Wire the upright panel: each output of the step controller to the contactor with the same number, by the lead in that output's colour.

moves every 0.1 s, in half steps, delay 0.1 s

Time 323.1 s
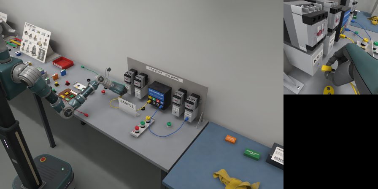C538 R460796645538584538586482452003t515533623i517557625m507545562r490543556l478542551e364788583

hold
hold
hold
R498498500500498500500
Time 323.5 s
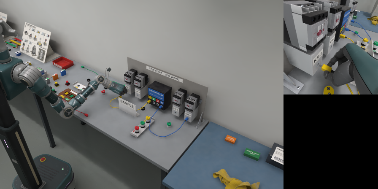C538 R460796645538584538586482452004t517532623i516557625m507545562r490543556l478542551e364788583

R502498500502498500500
R504498500502498498500t500513496i502487495
R504498502
R502498504
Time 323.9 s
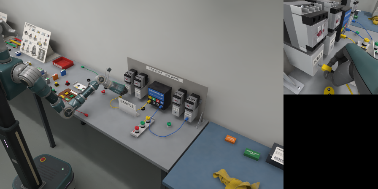C538 R461796646538584539587482453004t517532623i516557625m507545562r490543556l478542551e364788583

R500498506
R500498504
R500498504
hold
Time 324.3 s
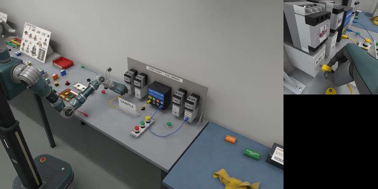C538 R462797647538584539587482454004t516532623i516557625m507545562r490543556l478542551e365787583

R500498504t501514496i503485494
R500498506t501517494i503482492
R498498500t502521492i504478490
Rt503524491i505476489
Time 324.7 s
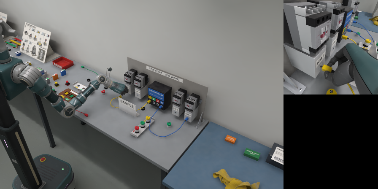C538 R462796647538584539587482453004t516532623i516557625m507545562r490543556l478542551e365787584

hold
R496498500t502523491
hold
hold
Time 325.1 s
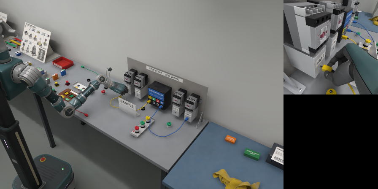C538 R462796647538584539587482453003t516533623i516557625m507545562r490543556l478542551e365787584

Rt502524491i505475488
Rt503527489i506472486
Rt503528488i506471485
hold
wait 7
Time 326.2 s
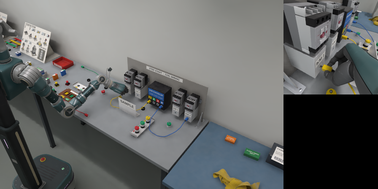C538 R462796647538584539587482453003t516533623i516557625m507545562r490543556l478542551e365787584

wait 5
Rt501528488
hold
hold
R496500502
R496500504
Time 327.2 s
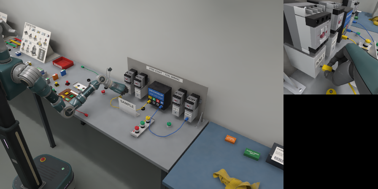C538 R462796647538584539587482453003t516533623i516557625m507545562r490543556l478542551e365787584

R496500506
R496500508
R496500510
R496500510
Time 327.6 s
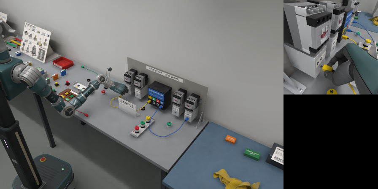C538 R462796647539584539586482453002t516533623i516557625m507545562r490543556l478542551e365787584

R496500510
R494498512
R492496514
R492502512
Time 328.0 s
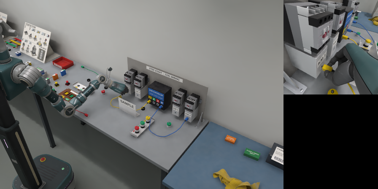C538 R462796648539584538586482453002t516534623i516557625m507545562r490543556l478542551e365787585

R496506510
R500504508t500526488i506469484
R502500508
R502496510
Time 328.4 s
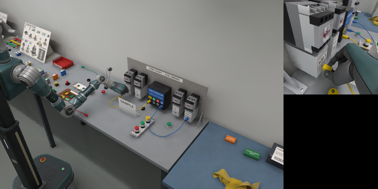C538 R462797648539584538586482453002t517534623i516558625m507545562r490543556l478542551e365787586

R502494510
R500496512
R496502514502498500500
R494506516
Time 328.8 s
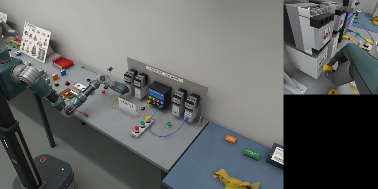C538 R463796648538584538586482453002t515534623i516558625m507545562r490543556l478542551e366786586

R494508518
R494504518
R496498518
R500496516
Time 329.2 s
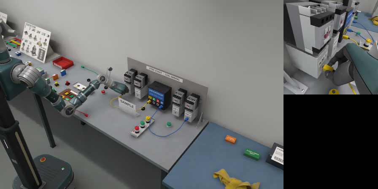C538 R463797648539584538586482452002t515534623i516558625m507545562r490543556l478542551e365787586

R502498514
R504502512
R504506512
R502504514
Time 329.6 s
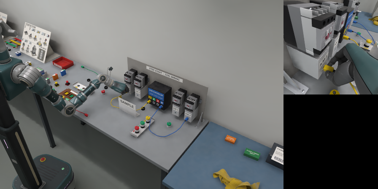C538 R463796649539584538586482453002t513534623i516558625m507545562r490543556l478542551e366786587

R498502518
hold
hold
Rt506526489
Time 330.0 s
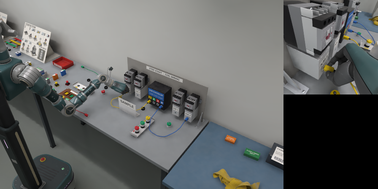C538 R464796649539584538586482452002t512534623i516558625m507545562r490543556l478542551e366786587

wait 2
R494502512
R492502508
R492502506
hold
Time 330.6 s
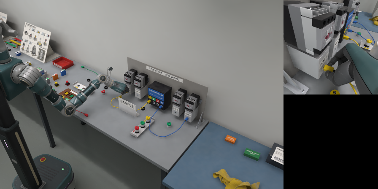C538 R463796649539584539586482453002t513534623i516558625m507545562r490543556l478542551e366786587

hold
hold
R492500510
R492500512
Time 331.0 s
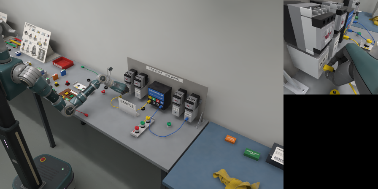C538 R463796649539584539586482453002t514534623i516558625m507545562r490543556l478542551e365787587

R492500514
R494502516
R494502516t505526489
R494500516
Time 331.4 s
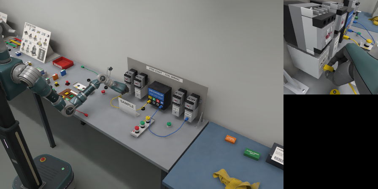C538 R463796649539584538586482452002t514534623i516558626m507545562r490543556l478542551e365786587

R498496514
R500494514
R500496514
R498502514
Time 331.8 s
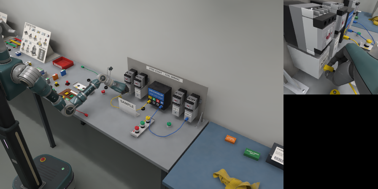C538 R463796649538584538586482452002t514534623i516558626m507545562r490543556l478542551e366786587

R498506516
R496508520
R492506522
R488502524
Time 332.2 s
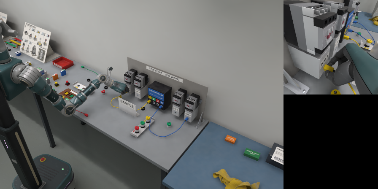C538 R463797649539584538586482452002t514534623i516558626m507545562r490543556l478542551e365786588

R488496524
R490492524
R492494522
R496498520
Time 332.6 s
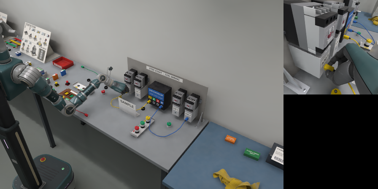C538 R463797650539584538586482452001t514536623i515560626m507545562r490543556l478542551e365786588

R500500518
R502502516
R506504514
R504502516
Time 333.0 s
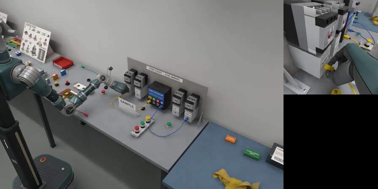C538 R463797650539584538586482452001t514536623i515560626m507545562r490543556l478542551e365786588

R502498518
R500494522
R496494524t505526488
R494494526
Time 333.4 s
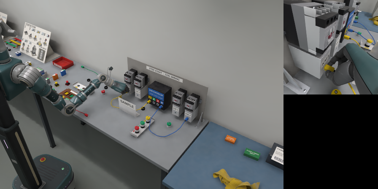C538 R463797650538584538586482452002t513536623i515560626m507545562r490543556l478542551e366786589

R494498526
R494504526
R494508524
R498506524
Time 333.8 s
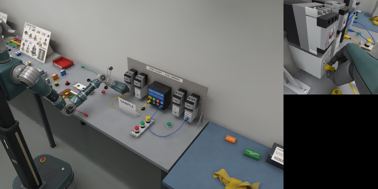C538 R463797650539584538586482452001t512537622i515561626m507545562r490543556l478542551e365786589

R500502522e512494500
R502498522
hold
hold
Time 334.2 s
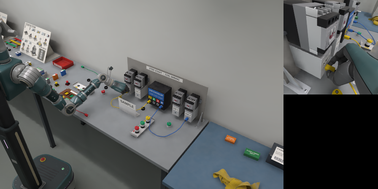C538 R463797651539584538586482452001t511537622i515561626m507545562r490543556l478542551e366785589

hold
R494500512
R490500506t505519493i505473489
R490498506t501506498i501490497
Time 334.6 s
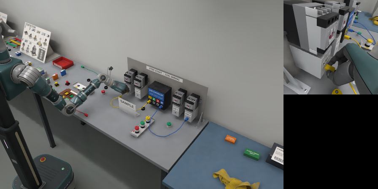C538 R463797650539584538586482452001t512537622i515561626m507545562r490543556l478542551e366786588

Rt499499500i500500499
R490500510t499498500i500500499
Rt499497500i500499499
Rt499496500i500498499
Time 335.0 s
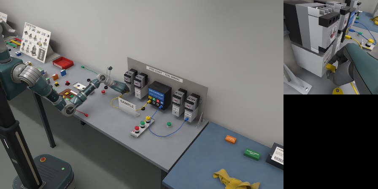C538 R462797651538584539586482453005t511536622i514568627m507545562r490543556l478542551e365786588

Rt500496500i500498499
Rt500498500
R496498500500498502500
R492490494498494504500i500496499
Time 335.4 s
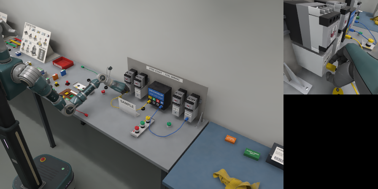C538 R462797651538584539587482453010t511532622i514569626m507545562r490543556l478542551e365786588

R488482488494488504500i501495499
R482476480488482506500
R478472476484478508500t501495501i501500499m500499503r500499502l500499501
R478470474482476510500t502493502i500503500m500499506r500498506l501497503
